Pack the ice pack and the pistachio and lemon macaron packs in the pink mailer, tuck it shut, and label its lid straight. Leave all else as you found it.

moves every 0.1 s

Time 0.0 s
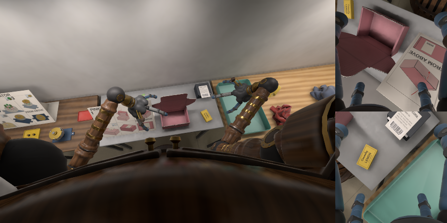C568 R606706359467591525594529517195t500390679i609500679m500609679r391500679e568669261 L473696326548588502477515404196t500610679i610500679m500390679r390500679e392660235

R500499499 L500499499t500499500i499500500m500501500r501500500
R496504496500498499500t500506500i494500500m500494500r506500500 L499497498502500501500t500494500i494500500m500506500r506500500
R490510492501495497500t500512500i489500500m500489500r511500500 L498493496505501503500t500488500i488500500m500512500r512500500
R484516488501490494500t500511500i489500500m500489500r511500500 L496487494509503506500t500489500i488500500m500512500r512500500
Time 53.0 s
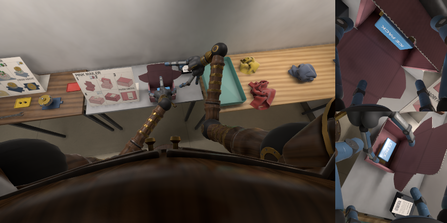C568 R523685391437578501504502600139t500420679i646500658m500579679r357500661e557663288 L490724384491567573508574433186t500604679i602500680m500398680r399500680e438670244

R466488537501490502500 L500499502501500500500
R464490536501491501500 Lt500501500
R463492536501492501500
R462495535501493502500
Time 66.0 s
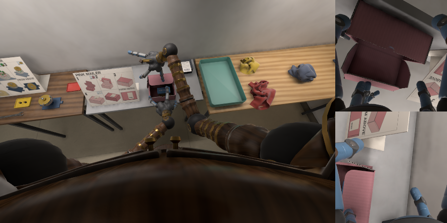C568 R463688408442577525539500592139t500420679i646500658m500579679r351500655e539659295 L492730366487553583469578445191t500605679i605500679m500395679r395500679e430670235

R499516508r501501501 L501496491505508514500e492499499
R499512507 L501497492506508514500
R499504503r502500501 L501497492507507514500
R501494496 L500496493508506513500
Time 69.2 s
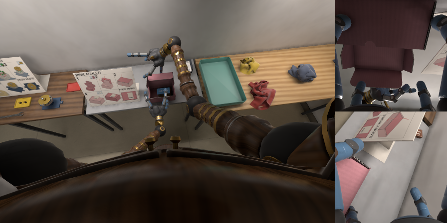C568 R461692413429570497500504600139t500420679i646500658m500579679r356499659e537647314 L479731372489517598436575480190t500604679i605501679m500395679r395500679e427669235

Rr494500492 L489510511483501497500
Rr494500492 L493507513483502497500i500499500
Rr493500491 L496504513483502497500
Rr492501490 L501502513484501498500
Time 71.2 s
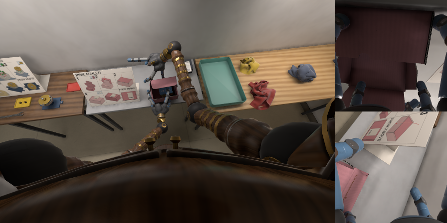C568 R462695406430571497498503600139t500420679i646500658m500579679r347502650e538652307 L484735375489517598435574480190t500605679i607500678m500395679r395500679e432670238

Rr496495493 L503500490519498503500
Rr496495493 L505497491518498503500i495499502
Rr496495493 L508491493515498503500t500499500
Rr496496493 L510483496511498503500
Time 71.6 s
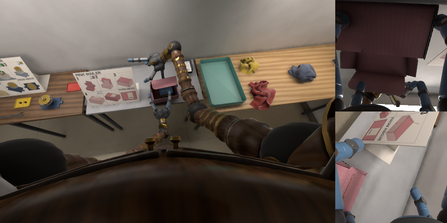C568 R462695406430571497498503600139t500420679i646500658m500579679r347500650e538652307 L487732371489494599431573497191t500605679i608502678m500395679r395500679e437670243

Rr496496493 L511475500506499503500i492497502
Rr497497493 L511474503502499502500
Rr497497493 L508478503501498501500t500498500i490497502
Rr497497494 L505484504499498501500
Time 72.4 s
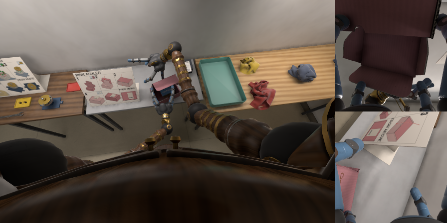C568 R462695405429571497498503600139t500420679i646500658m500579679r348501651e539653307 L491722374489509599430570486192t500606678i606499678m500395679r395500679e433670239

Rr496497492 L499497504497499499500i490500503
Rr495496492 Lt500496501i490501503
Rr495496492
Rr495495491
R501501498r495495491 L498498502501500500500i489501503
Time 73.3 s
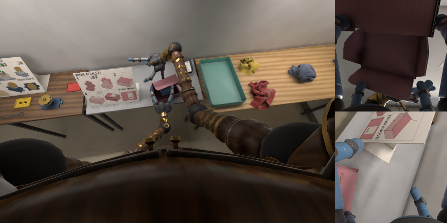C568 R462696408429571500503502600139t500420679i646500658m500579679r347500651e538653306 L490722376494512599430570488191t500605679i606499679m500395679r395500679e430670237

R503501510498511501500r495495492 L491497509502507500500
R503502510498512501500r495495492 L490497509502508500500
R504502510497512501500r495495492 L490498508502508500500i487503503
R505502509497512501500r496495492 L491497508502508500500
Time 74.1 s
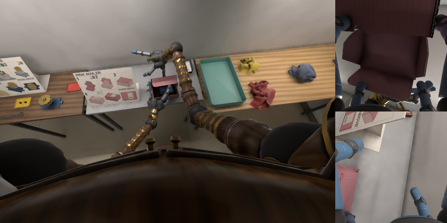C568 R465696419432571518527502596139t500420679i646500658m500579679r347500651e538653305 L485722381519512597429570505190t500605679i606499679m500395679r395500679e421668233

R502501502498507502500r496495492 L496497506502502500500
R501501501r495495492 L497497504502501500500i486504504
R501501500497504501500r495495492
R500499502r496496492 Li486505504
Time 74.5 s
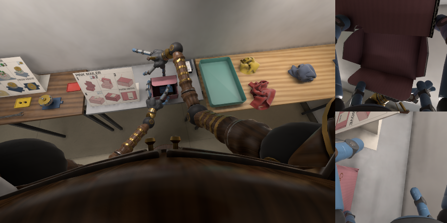C568 R466696421433571520531503595139t500420679i646500658m500579679r347499651e538653305 L484722382522512597429570507190t500604679i606499679m500395679r395500679e420668233

R499498504r495496492 Lt500496501
R499497503499500502500r496497492 L499498501
R500496499499495501500r496498492 L497498499i488503502
R501494495499491501500r496499492 L496497492i490503502
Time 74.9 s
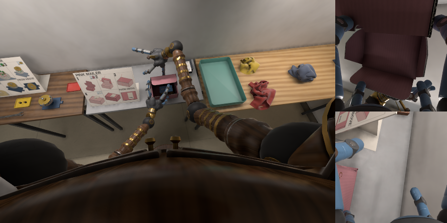C568 R465695422431571517527503596139t500420679i646500658m500579679r348497651e538651308 L483722382522512597429570508189t500603679i601502680m500395679r395500679e420668233

R502494492499489501500r495500492 L497498480i492502501
R501495491499488500500r495501492 L500499470t500502500i498500500
R500494492499488500500r496501493 L504499465502498500500t500504499i507498498
R501495493499489500500r503502502 L510500472503494500500i511497498
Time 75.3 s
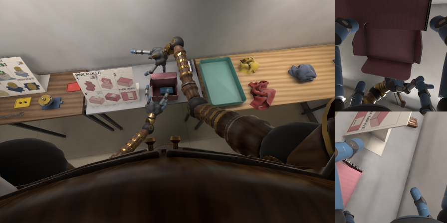C568 R465693418429570503509504600139t500420679i646500658m500579679r347497650e538648314 L483722371520510597429570507188t500603680i594503681m500395679r395500679e414666227

R501497494499491500500r506502506 L518504488505488500500i510497498
R501498496500494500500r506502506 L524506500507484500500
R502498499500498500500 L526506504507483500500
L523504505506485500500
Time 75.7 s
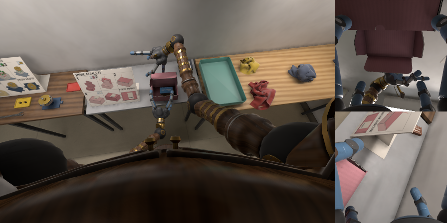C568 R465692417429570497499504600139t500420679i646500658m500579679r357500660e538646317 L491724368500501600429570499190t500605679i604500679m500395679r395500679e428669234

L517503504505488500500
R500499498 L511501501503492500500
L505500500501496499500
hold
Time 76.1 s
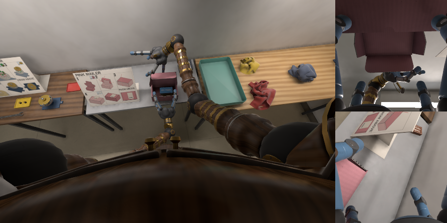C568 R465692416429570496500505600139t500420679i646500658m500579679r357500660e538646317 L495725369487496599429571494190t500605679i604500679m500395679r395500679e438670242

hold
hold
R504501495501503500500 L497499501498501498500
R507502492501505499500 L494499503496501495500
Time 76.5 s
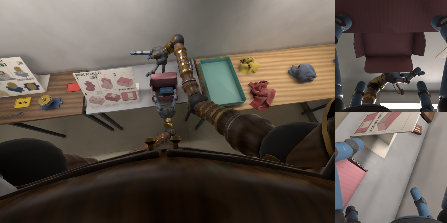C568 R466692416429570498502504600139t500420679i646500658m500579679r357500660e538647315 L495725369488498599431572493190t500605679i604500679m500395679r395500679e437670241

R505501493 L490499505494502491500
R501499497500501500500 L487500507492504488500
R500499498 L485500508490504487500
Rr496500496 L485500508490504487500
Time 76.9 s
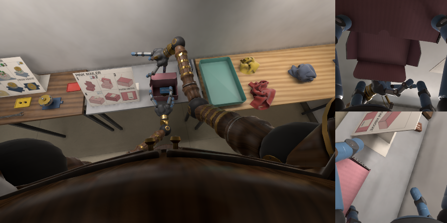C568 R467693415429571501504504600139t500420679i646500658m500579679r357500661e539649312 L490725373493512599443581486190t500605679i604500679m500395679r395500679e431670236

Rr495499495 L487500508490504488500
L489501509489505489500
Rr494499494 L491501509488505491500
L493501509487505492500
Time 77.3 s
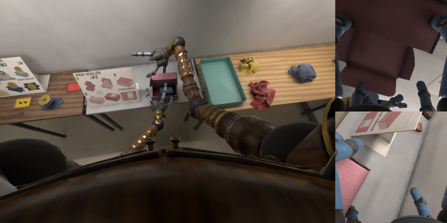C568 R467693415429571500504504600139t500420679i646500658m500579679r357500660e539649312 L485727377502529596456586475190t500605679i604500679m500395679r395500679e426669231

Rr494499493 L495501509488504494500
Rr494499493 L497501509489504496500
Rr494499493 L500502509488505498500e495501513
Rr494499492 L501502509488505500500
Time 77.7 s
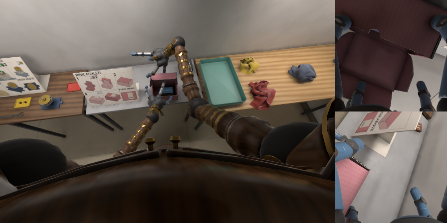C568 R467693415429571500504504600139t500420679i646500658m500579679r357500660e539649312 L483728382511546588460583462190t500605679i604500679m500395679r395500679e425669233

Rr493499492 L504503507490504503500
Rr493500491 L506504504494502507500
Rr493500491 L509505502498500510500
Rr493500491 L510506501499500511500
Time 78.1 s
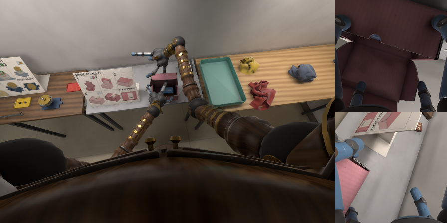C568 R467693414429571500504504600139t500420679i646500658m500579679r355500658e539649312 L486731384510555583451575456190t500605679i605500679m500395679r395500679e427670238

Rr497499494 L508504501499500510500
Rr496499493 L505503501500499507500
Rr495499492 L503502501500499504500
Rr494499491 L502500500
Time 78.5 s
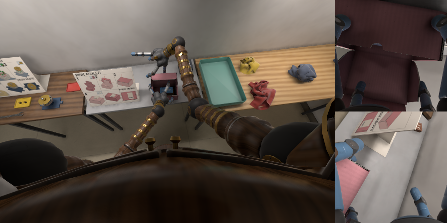C568 R467693415429571500504504600139t500420679i646500658m500579679r355500658e539649312 L488732385504557582443569455190t500605679i605500679m500395679r395501679e431670240

Rr493499490 Lr500499499
Rr492499489
Rr491499488 Li499500500
Rr491499487
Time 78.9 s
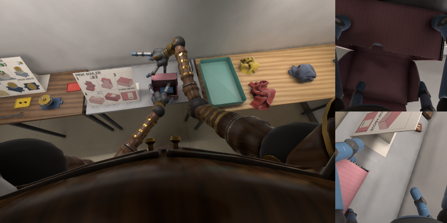C568 R467693414429571500504504600139t500420679i646500658m500579679r351500655e539649312 L488732385503557582443569455190t500605679i605500679m500395679r395500678e431670241

R502500498500501500500r491499487 L500500499502499501500
R505501496500502500500r491499487 L501502498504499502500
R505501493500502500500r492498489 L501504497506499504500
R503501491r494498490 L501505495507499505500
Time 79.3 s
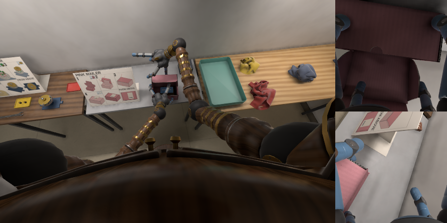C568 R469693413429571502506503600139t500420679i646500658m500579679r347500650e540651310 L489733384501552586441569459190t500605679i606500678m500395679r395500678e431670240

R501502491499501500500r494498491 L501504494508498504500r500500501
R501503491r495498491 L500504494509498504500i498500501
R501504491r495498492 L500503493511499504500
R501504491r496498492 L500502492513498504500i497501501r501500500
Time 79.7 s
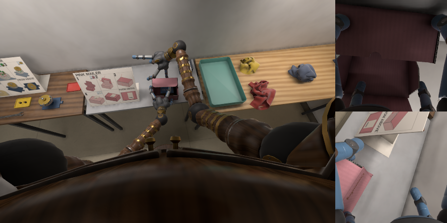C568 R469695410430571502506503600139t500420679i646500658m500579679r346500650e541653307 L488735381497539592438571468190t500605679i606499678m500395679r395500679e431670239

R501503493r496498492 L501501492512498503500
Rr496498493 L502500494510499502500i496501501
Rr496498493 L502500494511499502500
Rr496498493 L503500492515498503500
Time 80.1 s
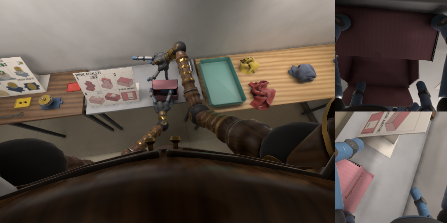C568 R469695409430571502506503600139t500420679i646500658m500579679r347500650e541654306 L489735378495523597436574480190t500605679i605500678m500395679r395500679e431670240

Rr496498493 L503500490518498503500
Rr496498493 L504500490518498503500
Rr496499493 L506497491517499503500i497500501
Rr496499493 L507492491515499503500
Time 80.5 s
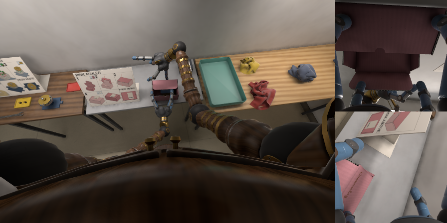C568 R469695409430571502506503600139t500420679i646500658m500579679r347500650e541654306 L491733374494497600433574498190t500605679i604501679m500395679r395500679e437670244

Rr496499493 L509484494511499503500
Rr496498493 L510477498505499504500i498499501
Rr496498493 L510475501501499503500
Rr497498493 L507480501500499502500i499498501
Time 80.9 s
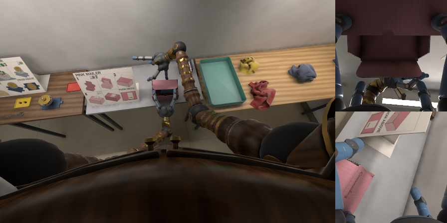C568 R469695409430571502506503600139t500420679i646500658m500579679r347500651e541654306 L495724373495491599429571502190t500605679i604501679m500395679r395500679e438670244

R500500498r497498493 L503487503497498501500
Rr497498493 L501493506492499500500
R500501497r496498493 L500495508489499499500
R500501496r496498493 L499496508489499499500
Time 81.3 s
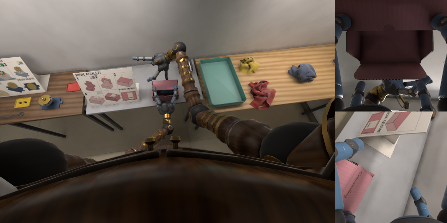C568 R469696408430571502505503600139t500420679i646500658m500579679r347500651e541654305 L496722376493505600429570491191t500605679i605500679m500395679r395500679e434670242

R500501496r496498493 L500497505492500499500i498499501
Rr496498493 L500498502i498499501
Rr497498493
Rr497498493
Rr497498493
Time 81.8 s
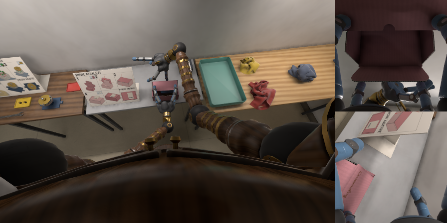C568 R469696408430571502505503600139t500420679i646500658m500579679r347500651e541654305 L496722377494511599429570488191t500605679i605500679m500395679r395500679e433670240

R501500498r497498493 L501503500t500499501i498499500
R502500497r497498493 L502509501499500500500
R502500497r496498493 L502513501498499500500
R502500497r496498493 L501514501i501501500
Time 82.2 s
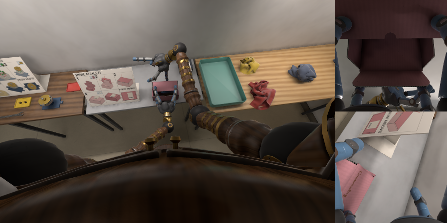C568 R469696407430571502505503600139t500420679i646500658m500579679r348500652e541655304 L497726377493513599430570486190t500604679i603498679m500395679r395500679e435670242

Rr496498493 L500514500i501501500
R501501498r496498492 L499513500500500500500
R500501498r495499492 L499514498496500500500t500500499i501502499
R500501497r495499492 L500515493489499499500
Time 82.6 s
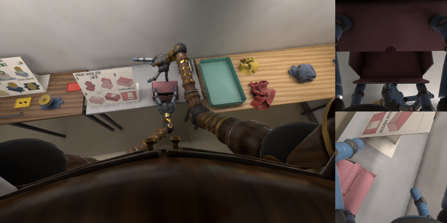C568 R469697407430571502506503600139t500420679i646500658m500579679r348499652e541655304 L496733376493518598430569483191t500604679i604500679m500394678r395499679e436670243

R500501496r495499492 L500511490484499499500
R501501496r495500492 L500506488481500499500i501500500m501502501
R500501497r496500492 L501503489481500498500m501503501
R500501497r499501496 L501502491481500498500r501501500
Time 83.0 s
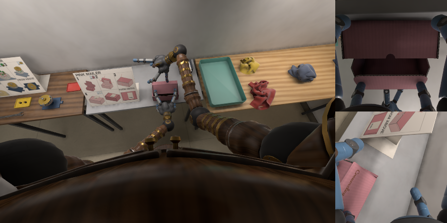C568 R469698406429571502506504600139t500420679i646500658m500579679r347499650e542656303 L497736372494544590432563464192t500604679i605500679m499393678r394499678e432670239

R500502497r503501503 L501503492481500499500m501504501
R501503496r505501504 L500503494482500499500
R501504495r503500503 L500503496482500499500m501504501
R500505494r502500501 L500503497482499499500r501501501
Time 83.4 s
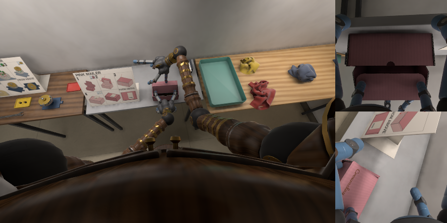C568 R470699404430571502506504600139t500420679i646500658m500579679r355501658e542656301 L497739368495566575432553449189t500604679i605500679m500396679r395500678e432670239

R500506494r502499501 L501504497484499499500m501503501
R500507493r502499501 L500505497486500499500m500502501
R500506494r502499501 L500504498490500499500
Rr499498498 L500501500495500500500m499499500
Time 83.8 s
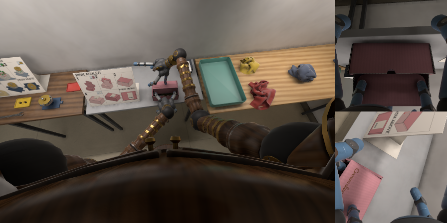C568 R470702402430572502506503600139t500420679i646500658m500579679r361501663e543657299 L497741366496578563433544440186t500604679i605500679m501398680r396502679e435670242

Rr495498494 Lm499498499r500498500
Rr496498494 Lm499497499r500497500
Rr491498491 Lm499497499r500497500
R500502498r495498493 L499500498498500500500m499496499r499496499
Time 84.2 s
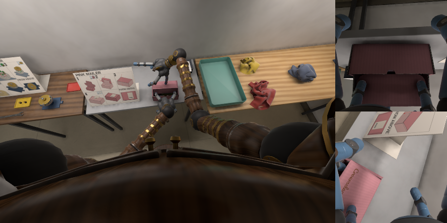C568 R470702402430572502506503600139t500420679i646500658m500579679r359501660e543657299 L497741366496579562433543440187t500604679i605500679m501397679r396501679e436670242

R500506496r488498487 L500502493495500500500
R501510494r487498486 L500502490495500500500m499496499
R501512494r485498485 L501500489r498498500
R500512495r484498484 L500497490501500500500m498497499
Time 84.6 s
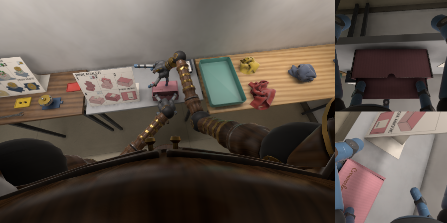C568 R470706401430572502506503600139t500420679i646500658m500579679r349500652e543658298 L498742362496582558433540438190t500604679i605500679m501395679r397499679e435670242

R500513495 L500493490505499500500e489500495
R501512496r498499496 L500489490507499501500
R501510497r498500497 L501489487506500501500m500501500r500501499
R500509498r499500498 L500491488504500500500m501502501r500502500
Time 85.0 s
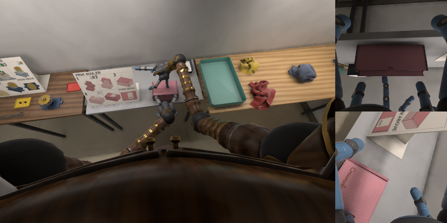C568 R470711400430572502506504600139t500420679i646500658m500579679r347499650e543659297 L498737357495577564433545441191t500604679i605500679m499394678r395499679e430670238

R500508499r500500499 L501494490503500500500
R500504499r500500499 L500496495
Rr501500499 L500498498
Rr501501499
R499500499r500501498
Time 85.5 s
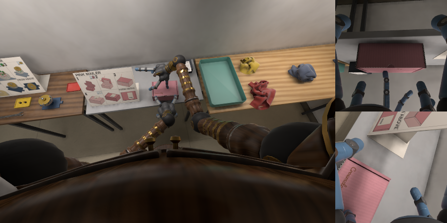C568 R470712400431572502506504600139t500420679i646500658m500579679r349499653e543659297 L498736355495575566433546442190t500604678i605500679m500395679r395500679e428670236

Rr499501497
R499495499t500505500m500494500r503500503 L500496499t500495500i495500500m500504500r505500500
R499486499t500511500m500489500r504500504 L500489499
R504474501502501499500m500488500 L500483500500498498500i495500500m500504500
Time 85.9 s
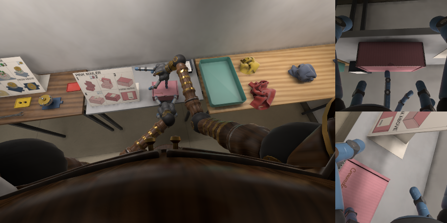C568 R470710399430571502507504600129t500425679i646500658m500574679r355500658e543659296 L498734355495575566433546442183t500600679i601500679m500398679r399500679e427669236

R510464502506501495500t500510500m500488500 L500478501499495494500t500498500i495500500m500504500r504500500
R518464503510502493500t500511500m500488500 L499479501497493490500t500498500i495500500m500504500r504500500
R527473506513502491500t500511500m500488500 L498485502496491487500t500498500i495500500m500504500r504500500
R534483509514502490500t500512500m500488500 L497489504496490486500t500497500i495500500m500504500r504500500
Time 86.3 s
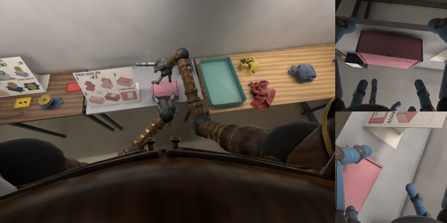C568 R478696402438577515509489599101t500439679i646500658m500560679r357500660e546661292 L498726356500578562447553434175t500597679i595500679m500403679r404500679e427669236

R539491511515502490500t500512500m500488500 L497491506496490486500t500497500i495500500m500504500r504500500
R542498512515502490500t500512500m500488500 L497491507495490486500t500497500i495500500m500504500r504500500
R545503513515503490500t500513500m500488500 L496491507495489486500t500497500i495500500m500504500r504500500
R546506513515503489500t500513500m500488500 L495491508495489486500t500497500i495500500m500504500r504500500
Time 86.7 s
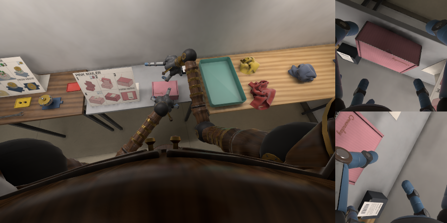C568 R497695408452580534509465593072t500454679i646500658m500546679r357500660e550664285 L496722359508582557471556422166t500594679i590500679m500408679r408500679e428670236

R547510513515503489500t500513500m500488500 L495491509495490486500t500496500i495500500m500504500r504500500
R547513514515503489500t500513500m500488500 L495492510494490487500t500496500i495500500m500504500r504500500
R547515515515503489500t500512500m500487500 L495492511493489487500t500496500i495500500m500504500r504500500
R546517516515503489500t500502499m500497499 L494492512493489487500t500496500i495500500m500504500r504500500
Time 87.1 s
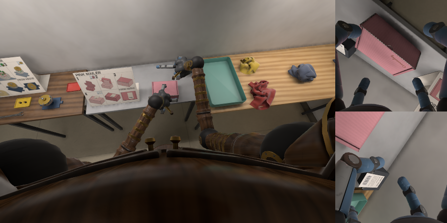C568 R519700416466577554504444583041t500471679i646500658m500532679r357500660e554667277 L494718364516585551497552414157t500589679i584500679m500412679r413500679e431670238

R546520516515503489500t500505498i498500502m500492497r499500499 L494493512493489488500t500496500i495500500m500504500r504500500
R544521515515503488500t500503500i500500499m500495500r497500497 L493494512493489488500t500496500i495500500m500504500r505500500
R543522515515504488500t500503499i500499500m500496499r498500498 L492493514493489488500t500496500i495500500m500504500r505500500
R537519514514503490500t500504498i498500502m500494497r500500499 L493493515492489488500t500496500i495500500m500504500r505500500
